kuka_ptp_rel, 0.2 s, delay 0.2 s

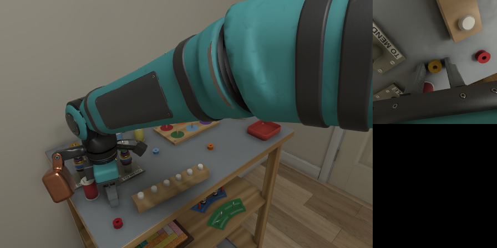R joints -8 2 114 0 64 -62, 634 78 12, 0 0 -100, -94 34 0, 37. Camera 183 214 456, 66 -56 -50, -66 -75 -3

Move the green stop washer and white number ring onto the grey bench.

PTP_REL {A1 0.01, A2 -0.94, A3 -2.54, A4 -0.01, A5 3.56, A6 0.49}
GRIP(46.5)
